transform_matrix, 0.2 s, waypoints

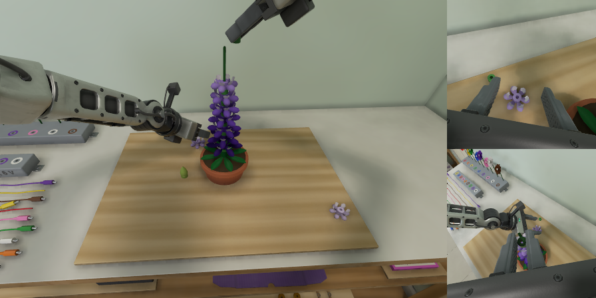R 513 -117 364, 51 54 -67, 73 -69 0, 14. L 646 -36 68, 55 -51 -67, -68 -73 0, 64. Base. Head -11 42. Camera 122 -16 460, 73 -14 -67, -19 -98 0
right matrix: 0.460 0.728 0.508 0.513 0.485 -0.685 0.543 -0.117 0.744 -0.003 -0.669 0.364; gripper: 0.014
left matrix: 0.489 -0.679 0.547 0.646 -0.453 -0.734 -0.505 -0.036 0.745 -0.001 -0.667 0.068; gripper: 0.064
base: 0.000 0.000 0.000
head: -0.194 0.734

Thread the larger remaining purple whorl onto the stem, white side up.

right matrix: 0.458 0.731 0.506 0.515 0.487 -0.682 0.545 -0.113 0.744 -0.003 -0.668 0.363; gripper: 0.012
left matrix: 0.489 -0.679 0.547 0.646 -0.453 -0.734 -0.506 -0.036 0.745 -0.001 -0.667 0.062
